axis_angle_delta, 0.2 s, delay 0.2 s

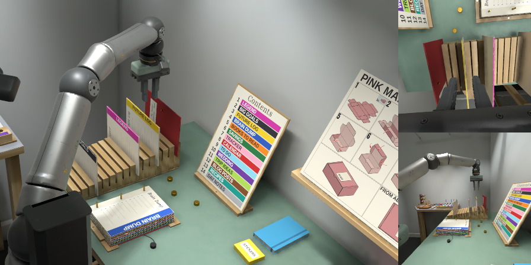R 422 -531 283, 0 0 -100, -1 100 0, 24. Camera -1069 356 1282, 68 -49 -54, -56 -83 6

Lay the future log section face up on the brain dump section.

position: 4.1 0.0 -5.6; rotation: 0.50 0.68 0.54 0.1; gripper: 1.3
